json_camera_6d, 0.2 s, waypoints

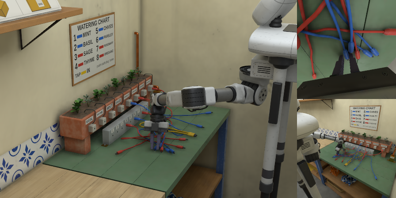R 31 228 2140, -7 100 -1, 98 7 -21, 17. Base. Camera 928, 1 -95 -33
{"arm": {"position": [0.031, 0.228, 2.140], "rotation": [0.206, 0.028, 0.978, 0.976, 0.065, -0.207], "gripper": 0.017}, "base": [0.000, 0.000, 0.000]}

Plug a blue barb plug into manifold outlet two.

{"arm": {"position": [0.032, 0.226, 2.147], "rotation": [0.206, 0.028, 0.978, 0.976, 0.065, -0.207], "gripper": 0.000}, "base": [0.000, 0.000, 0.000]}
